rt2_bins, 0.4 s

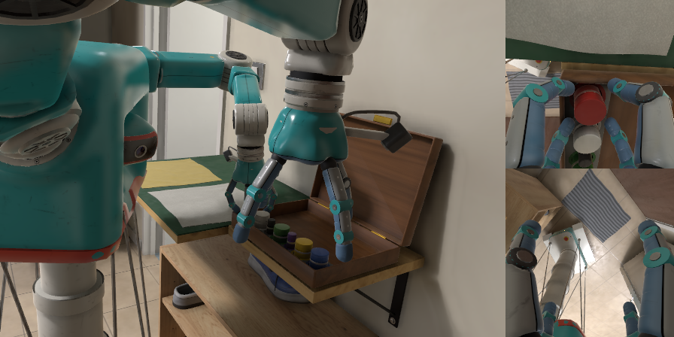R 342 -332 239, -1 -1 -100, -90 -43 1, 126, tips 0 -73 123, 72 0 123, 0 72 123, -72 0 123. L 362 163 52, 9 8 -99, 24 97 10, 57, tips 0 35 124, 31 0 123, 0 -35 123, -35 0 123. Base. Camera 226 -760 427, 14 95 -29, 99 -12 8

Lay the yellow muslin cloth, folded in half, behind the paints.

0 128 128 128 128 128 128 0 128 128 128 128 128 128 128 128 128 128 128 128 128 128 131 128 128 128 134 128 128 128 133 128 128 128 128 128 128 128 128 128 128 128
